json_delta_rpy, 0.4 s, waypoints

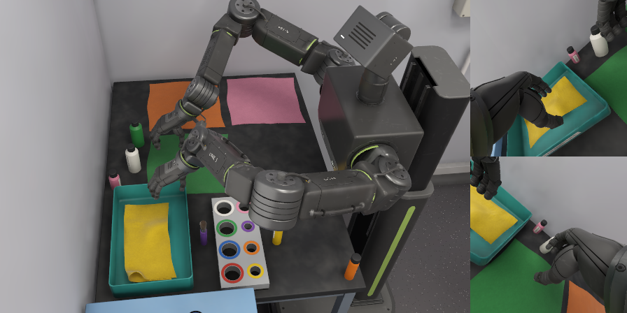R 554 -113 128, 1 1 -100, 100 -2 1, 50, tips 13 8 105, 18 71 105, 3 71 105, -11 71 102, -23 73 92. L 558 46 127, 0 1 -100, -100 2 0, 50, tips 13 -8 104, 18 -70 105, 3 -71 105, -10 -71 103, -23 -73 92. Base. Camera 505 853 1107, -10 -68 -73, -99 12 3

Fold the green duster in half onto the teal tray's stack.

{"right": {"position": {"x": -48.6, "y": -132.9, "z": -36.4}, "rotation": {"roll": -0.4, "pitch": 0.6, "yaw": -1.9}, "thumb": {"thumb_x": 0.1, "thumb_y": 0.1, "thumb_z": 0.0}, "index": {"index_x": 0.0, "index_y": 0.2, "index_z": 0.0}, "middle": {"middle_x": 0.0, "middle_y": 0.2, "middle_z": 0.0}, "ring": {"ring_x": 0.0, "ring_y": 0.2, "ring_z": 0.0}, "little": {"little_x": 0.1, "little_y": -0.8, "little_z": 0.0}}, "left": {"position": {"x": -43.5, "y": -132.8, "z": -36.1}, "rotation": {"roll": 0.0, "pitch": 0.2, "yaw": -1.6}, "index": {"index_x": 0.0, "index_y": -0.1, "index_z": 0.0}, "middle": {"middle_x": 0.0, "middle_y": -0.1, "middle_z": 0.0}, "ring": {"ring_x": 0.0, "ring_y": 0.7, "ring_z": 0.0}, "little": {"little_x": 0.0, "little_y": 0.4, "little_z": 0.0}}, "base": {"forward": 0.1, "left": 0.0, "turn_left": 0.0}}
